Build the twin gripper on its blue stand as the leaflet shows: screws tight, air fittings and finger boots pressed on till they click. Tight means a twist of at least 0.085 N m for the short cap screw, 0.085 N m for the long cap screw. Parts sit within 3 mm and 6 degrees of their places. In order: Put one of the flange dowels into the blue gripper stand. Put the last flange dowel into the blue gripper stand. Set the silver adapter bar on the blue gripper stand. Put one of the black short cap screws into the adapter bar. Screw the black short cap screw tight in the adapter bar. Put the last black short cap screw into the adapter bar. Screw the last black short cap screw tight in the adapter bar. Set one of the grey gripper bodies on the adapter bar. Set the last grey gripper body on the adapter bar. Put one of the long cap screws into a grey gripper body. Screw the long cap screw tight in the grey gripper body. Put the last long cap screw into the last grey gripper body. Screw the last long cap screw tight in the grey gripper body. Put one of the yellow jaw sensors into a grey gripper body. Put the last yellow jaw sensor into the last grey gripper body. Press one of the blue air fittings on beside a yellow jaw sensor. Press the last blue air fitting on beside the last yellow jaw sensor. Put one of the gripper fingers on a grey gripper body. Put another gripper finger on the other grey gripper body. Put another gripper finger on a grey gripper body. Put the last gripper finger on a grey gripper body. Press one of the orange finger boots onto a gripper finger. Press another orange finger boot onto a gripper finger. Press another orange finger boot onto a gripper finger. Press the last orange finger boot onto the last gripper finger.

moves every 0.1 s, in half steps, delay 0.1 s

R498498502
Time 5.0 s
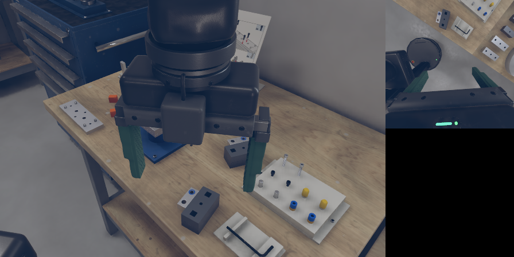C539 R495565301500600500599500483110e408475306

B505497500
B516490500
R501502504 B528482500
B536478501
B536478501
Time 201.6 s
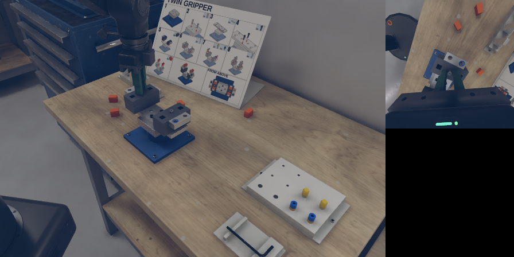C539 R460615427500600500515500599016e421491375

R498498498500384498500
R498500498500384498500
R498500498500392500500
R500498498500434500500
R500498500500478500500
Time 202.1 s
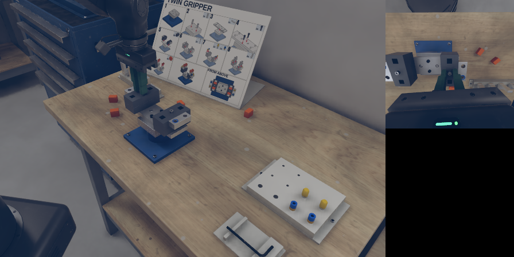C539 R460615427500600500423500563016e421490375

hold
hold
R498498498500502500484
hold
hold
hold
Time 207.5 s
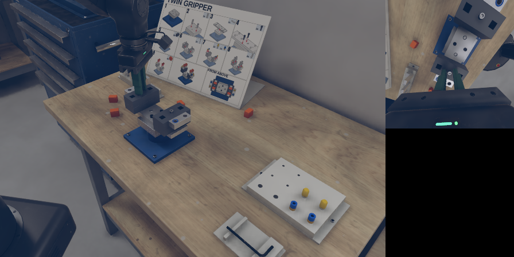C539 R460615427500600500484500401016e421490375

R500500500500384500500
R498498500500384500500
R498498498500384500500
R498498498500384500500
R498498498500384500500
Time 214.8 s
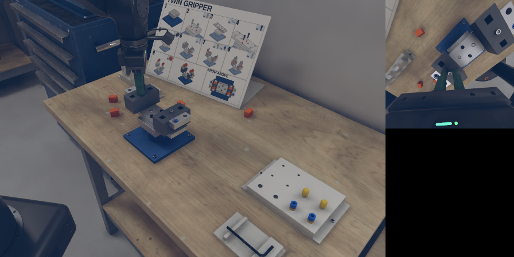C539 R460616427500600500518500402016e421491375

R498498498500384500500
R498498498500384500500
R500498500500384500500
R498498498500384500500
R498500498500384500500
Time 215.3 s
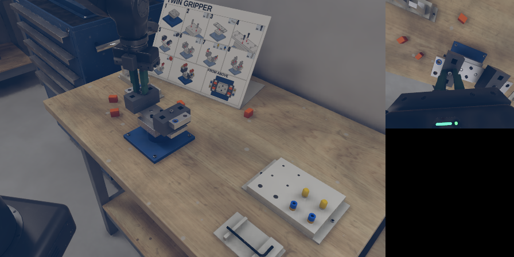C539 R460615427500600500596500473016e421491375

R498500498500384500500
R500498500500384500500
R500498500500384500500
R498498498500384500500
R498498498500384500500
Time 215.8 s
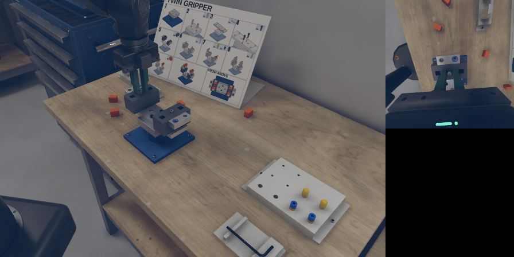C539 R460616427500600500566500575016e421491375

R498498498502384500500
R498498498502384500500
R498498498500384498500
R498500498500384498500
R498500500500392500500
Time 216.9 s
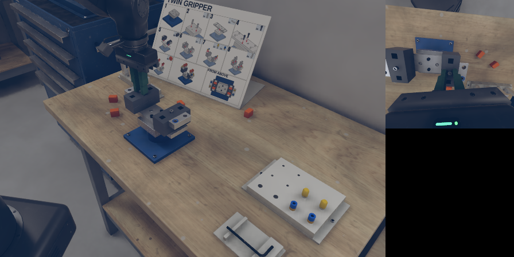C539 R460616427500600500420500560016e421491375

hold
hold
hold
hold
R498498498502508500500
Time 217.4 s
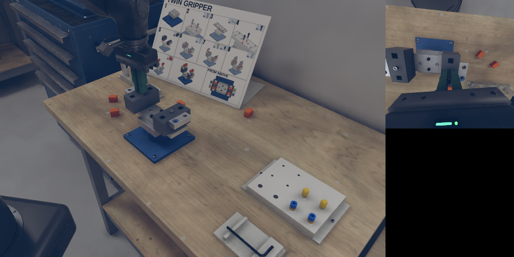C539 R460615427500600500420500560008e421491375

R498498498502550500500
R498498498500594500500
R498498498500612500500
R498500498500616500500
R498498498500616500500
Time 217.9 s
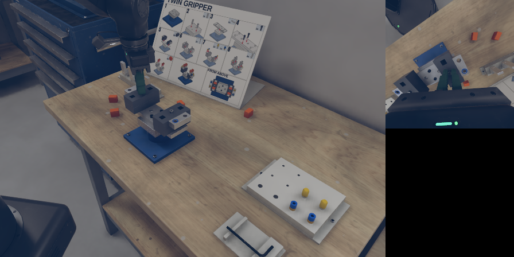C539 R460615427500600500479500598008e421490375

R498498498500616500500
R498498498500616500500
R498498500500616500500
R498498500500616500500
R498498500500616500500
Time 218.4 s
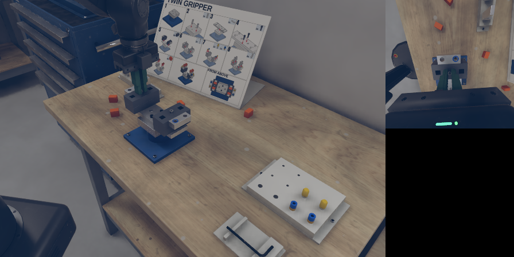C539 R460616427500600500579500561008e421491375

R498498500500616500500
R498498500500616500500
R498498500502616500500
R498498500502616500500
R498498500500616500500
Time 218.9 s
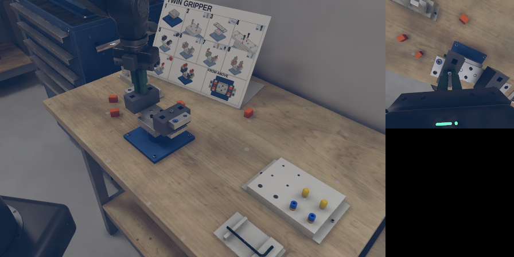C539 R460616427500600500590500456008e421491375

R498498500500616500500
R498498500500616500500
R498498500500616500500
R498498498500616498500
R498498498500616498500
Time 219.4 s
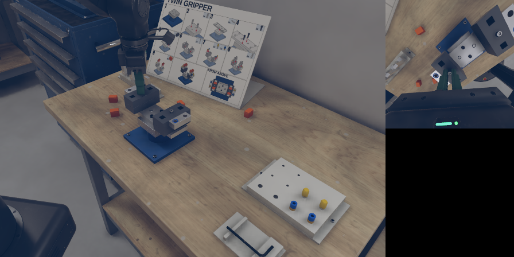C539 R460616427500600500499500400008e421491375

R498498498502616500500
R498498498502616500500
R498498498500616500500
R498498498500616500500
R498498498500616500500
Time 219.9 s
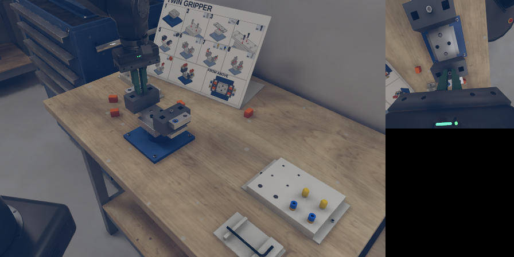C539 R460616427500600500410500457008e421491375

R498498498500608500500
R498498498500568500500
hold
hold
R498498498500500500500
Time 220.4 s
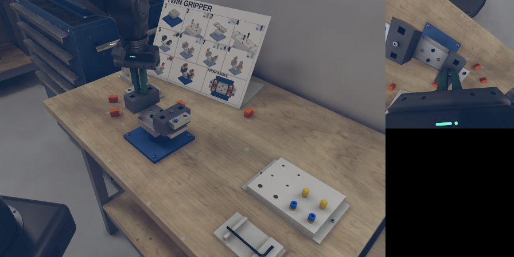C539 R460616427500600500402500519008e421491375

R498498498500500500514
R498498498500500500508
hold
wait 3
R498500500500492500500
R498498500500452500500
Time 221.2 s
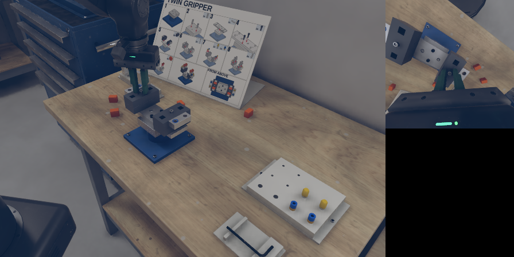C539 R460616427500600500402500519016e421491375

R500498498500408500500
R500498498500390500500
R498498498500386500500
R498498498500386500500
R498500498500386500500
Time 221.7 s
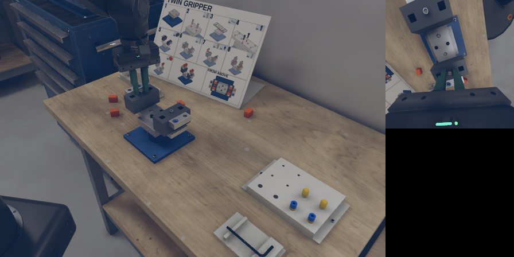C539 R460616427500600500418500442016e421491375

R498500498500386500500
R498498500500386500500
R500498500500386500500
R500498498500386500500
R498498498500386500500
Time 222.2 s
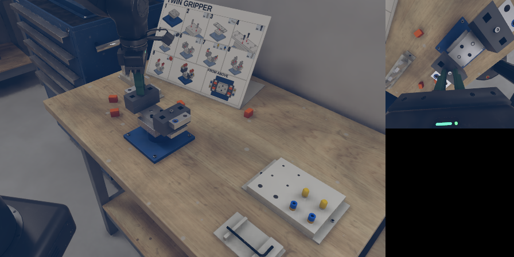C539 R460616427500600500514500401016e421491375

R498498498500386500500
R498500498500386500500
R500500498500386500500
R498498498500386500500
R498498500500386500500
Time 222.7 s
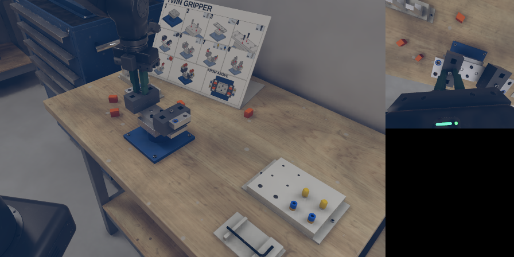C539 R460616427500600500595500468016e421491375

R498498500500386500500
R498498498500394500500
R500498498500434500500
hold
hold
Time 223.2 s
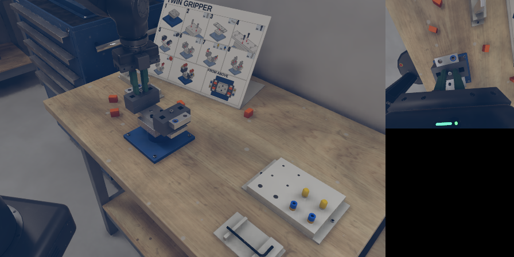C539 R460616427500600500582500558016e421491375

hold
R498498498500500500484
hold
hold
hold
hold
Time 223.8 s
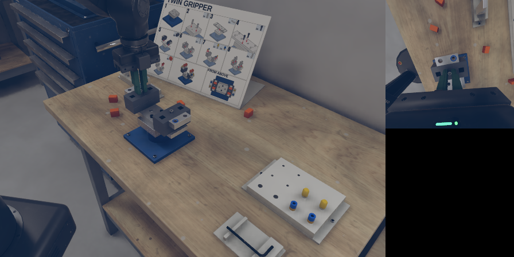C539 R460616427500600500581500559009e421491375

hold
R498500498500526500500
R498500498500572500500
R498500498500604500500
R498500498500614500500
R498500498500614500500
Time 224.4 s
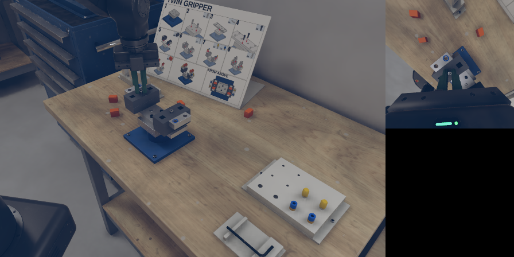C539 R460616427500600500600500504009e421491375

R498498498500614500500
R498498498500614500500
R498498498500614500500
R498498498500614500500
R498498498500614500500
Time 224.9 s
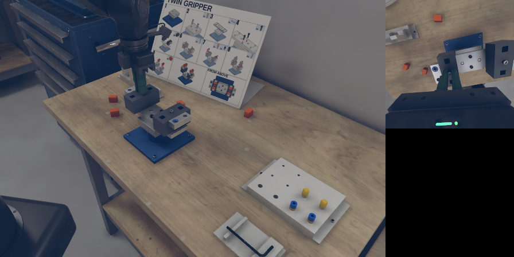C539 R460616427500600500549500413009e421491375

R498498498500614500500
R498498498500614500500
R498498498500614500500
R498498498500614500500
R498498498500614500500
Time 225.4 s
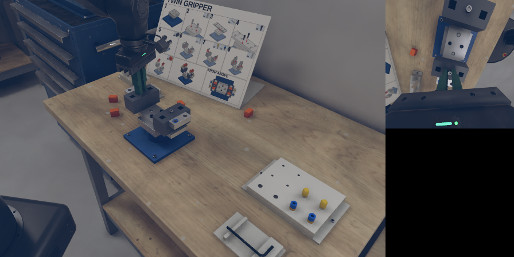C539 R460616427500600500444500417009e421491375

R498498498500614500500
R498498498500616500500
R498498498500616500500
R498498498500588500500
R498498500500542500500
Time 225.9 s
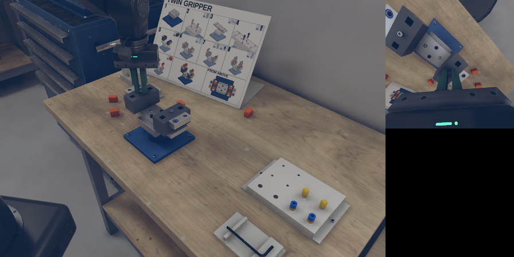C539 R460616427500600500400500509009e421491375

hold
hold
R498498500500500500518
hold
hold
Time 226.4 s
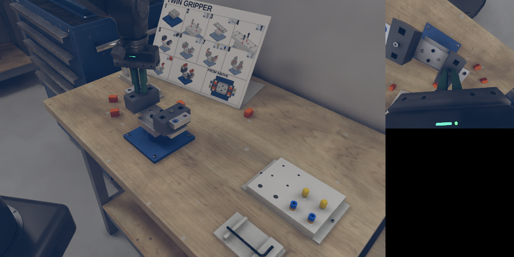C539 R460616427500600499402500520012e421491375

hold
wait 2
R500490498
R503480496
R516466484
R534456473500498500500
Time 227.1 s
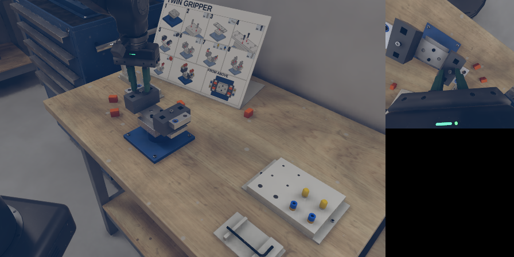C539 R460613427500600500402500519026e420490374

R557464456
R575482444500498500500
R584496439500496500500
R584504437500496500500
R584508437500496500500
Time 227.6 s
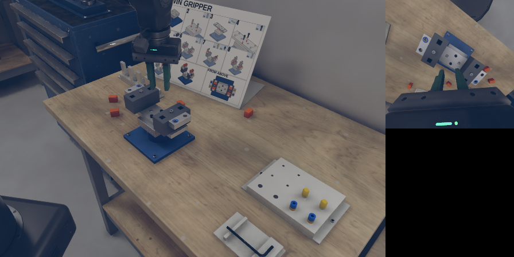C539 R477607415500600500401500517026e427487366

R584512439500496498500
R582516439500496498500
R580516439
R582518439500496498500
R582520439498494498500
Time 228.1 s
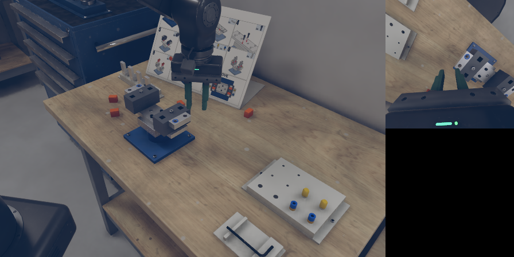C539 R501611398500600501401499514026e441491362

R581522441498496500500
R579522441500496500500
R579524441500496498500
R579526441500496498500
R579528441
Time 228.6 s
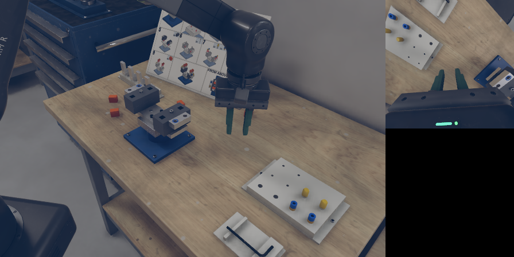C539 R524617381500600500400500509026e457499357

R577528440500496500500
R577528442
R579532443498496498500
R575534444
R568536447500498498500
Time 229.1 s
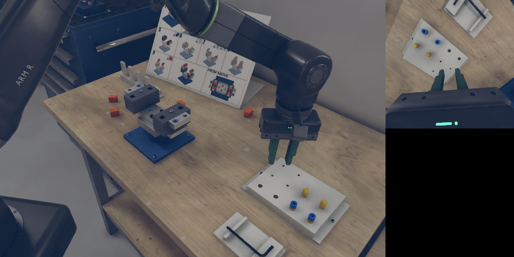C539 R547626365499600500400499506026e474511352

R552532461
R532526476
R514514488
hold
hold
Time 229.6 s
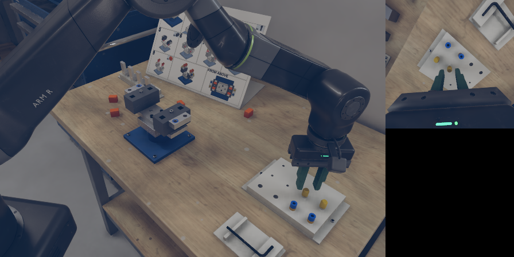C539 R559634356500600500400500505026e484521348

hold
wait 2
R498512500
R498524500
R498524500
R498516500
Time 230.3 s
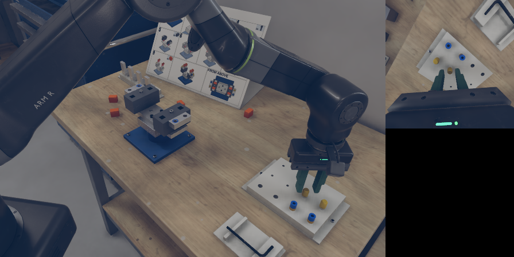C539 R559637356500600500400500505026e485523348

R496508499
hold
R498498500
hold
R498500500500500500474
hold
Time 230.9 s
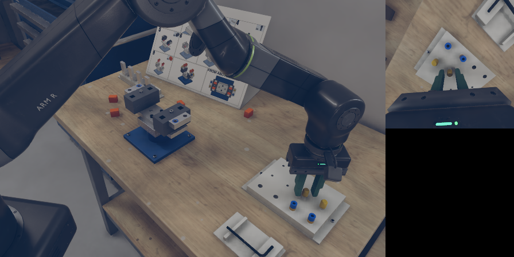C539 R559640356500600500400500505026e486524348

hold
hold
hold
hold
R498496500
R498482500
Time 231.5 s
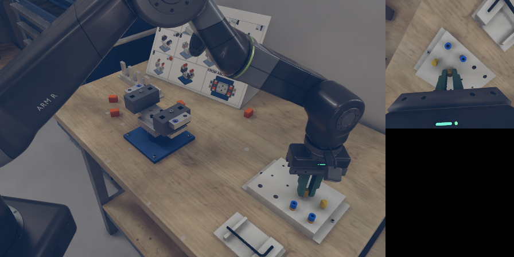C539 R559640356500600500400500505012e486524348

R498468500
R498458498
R498452498
R498458500
R498468500
